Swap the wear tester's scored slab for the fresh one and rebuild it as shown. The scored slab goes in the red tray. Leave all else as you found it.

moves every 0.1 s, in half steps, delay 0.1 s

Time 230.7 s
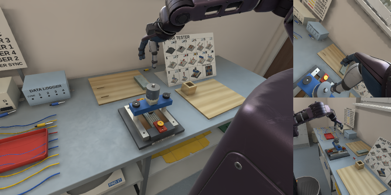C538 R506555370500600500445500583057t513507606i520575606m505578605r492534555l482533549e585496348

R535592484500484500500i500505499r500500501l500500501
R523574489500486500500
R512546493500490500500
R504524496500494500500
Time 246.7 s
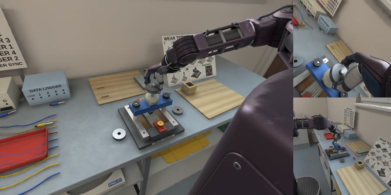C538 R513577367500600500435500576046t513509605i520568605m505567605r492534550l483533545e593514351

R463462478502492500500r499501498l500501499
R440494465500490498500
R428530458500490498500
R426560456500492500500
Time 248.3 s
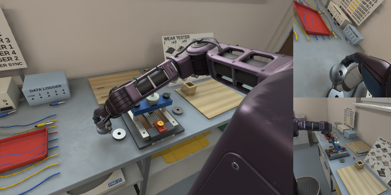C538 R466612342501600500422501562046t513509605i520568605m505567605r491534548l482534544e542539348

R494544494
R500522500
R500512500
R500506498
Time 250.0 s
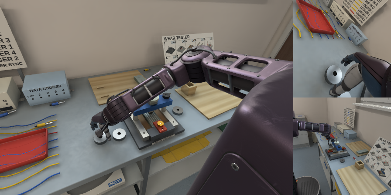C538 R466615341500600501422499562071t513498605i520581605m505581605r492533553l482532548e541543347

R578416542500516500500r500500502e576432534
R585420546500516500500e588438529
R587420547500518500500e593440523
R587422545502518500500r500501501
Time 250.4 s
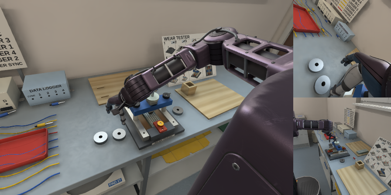C538 R481600350499600501429498571071t513498605i520581605m505581605r492533555l482533550e555531353

R587422545502518500500
R587422545502518500500e592442499
R587424545500518500500
R591444547500522500500
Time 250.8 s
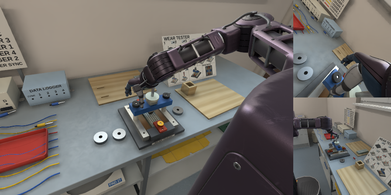C538 R498585359498600503438497578071t513498605i520581605m505581605r492534556l482533550e573520355

R589472547502526500500
R564510533502524498500
R531534516502516498500e516518499
R508534504500508498500e498514502
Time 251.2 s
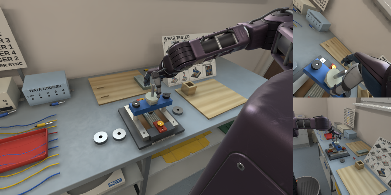C538 R513581366499600504451496587071t513498605i520581605m505581605r492534556l482533550e589517353

R498518500
hold
hold
hold
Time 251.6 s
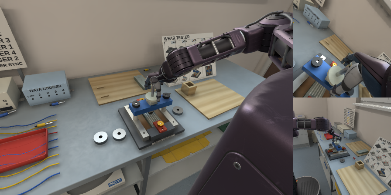C538 R513585367499600504453496588071t513498605i520581605m505581605r492534556l482533550e588519353

R498516498502500496500t500504500i500495500m500495500
R498532498502500492500
R498530498502500492500t500504500i500496500m500495500
Rt500504500i500496500m500495500
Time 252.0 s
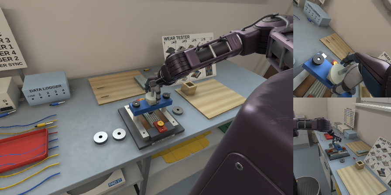C538 R513589367502600504453498588063t513501605i520577605m505577605r492534556l482533550e587520353

Rt500504500i500495500m500495500
Rt500504500m500495500
Rt500504500i500495500m500495500
Rt500504500i500495500m500495500
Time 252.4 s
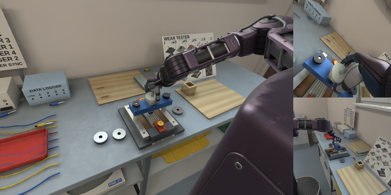C538 R513589367503600504452498588053t513506605i520572605m505571605r492534556l482533550e586521354

Rt500501500i499500500m500499500
Rt501516499i499493500m500493499r500500498l500500499
Rt502532493i499485498m500486496l500500498
Rt503542488i498479497m500480494r500500497
Ri498479496m500480494l501500498
R500490500496500502500t504541486i498476495m500477493r500500498l501500498
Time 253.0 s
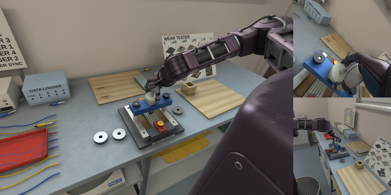C538 R513589367503600504452498588048t512509605i520570605m505570605r492534553l482533548e586521354

R502480502492500506500r500500498
R502464502t504541486r500500498l500500498
R502452500
R498440498r500500498l500500498e508460494
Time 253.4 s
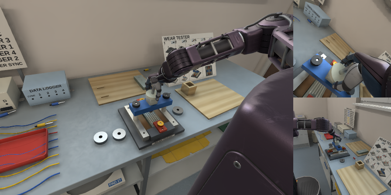C538 R513585368500600501452499588048t512509605i521570605m505569605r492534551l482533546e588520353

R498432496
R498428496
R504430502t505542486r500501498l500501499
R525446527
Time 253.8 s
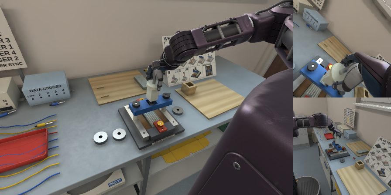C538 R513573368500600501452499588048t512509605i521570605m505569605r492534549l482533544e590512352

R553466555
R574490578498500500500e573508476
R583504586e567516476
R583514588500498500500e559518477
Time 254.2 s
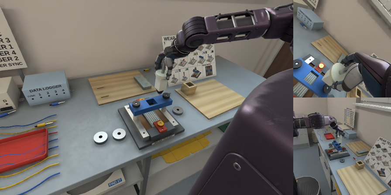C538 R524568379500600500452500588048t513509605i521570605m505569605r492535548l482534543e599511348

R581516586e549518479
R581516588
R583516588
R583516588
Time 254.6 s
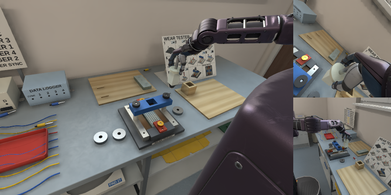C538 R539571396500600500451500587048t513509605i521570605m505569605r492535548l482534543e609514344

R583514588502498500500
R581514586
R583516586e492514506
R581520586
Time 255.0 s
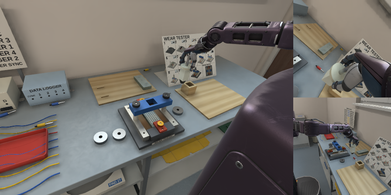C538 R556574413500600500451500587048t513509605i521570605m505569605r492535548l482534543e612518343

R577522582
R557532561
R536534536
R513526513
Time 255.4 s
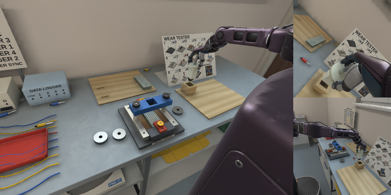C538 R569580427500600500451500587048t513509605i521570605m505569605r492535548l482534543e607523346

R504510502
hold
hold
hold
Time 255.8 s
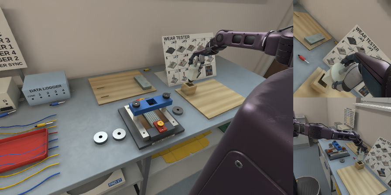C538 R571583429500600500451500587048t513509605i521570605m505569605r492535548l482534543e605525347

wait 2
R498496496500498500500
hold
R498496496
hold
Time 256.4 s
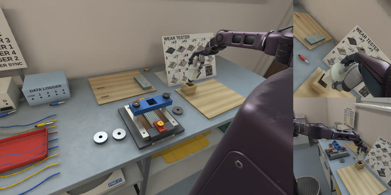C538 R570583429500600500450500587048t513509605i521570605m505569605r492535548l482534543e605525347

hold
R498498496500500498500
R496502496500500496500
R496506498500500494500
R496510498500500492500
R496510498500500492500
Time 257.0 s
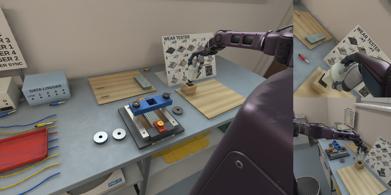C538 R570583429502600500450501587048t513509605i521570605m505569605r492535548l482534543e604525348

R496510498500500492500
R496508498500500492500
R496510498498500492500
R494510498498500492500
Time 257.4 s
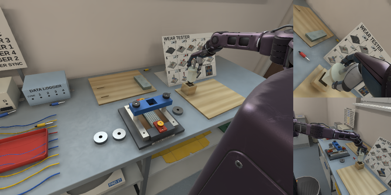C538 R570586429507600499450504587048t513509605i521570605m505569605r492535548l482534543e602526349

R494510500500500492500
R496508500500500492500
R496508498500500492500
R496510498500500492500
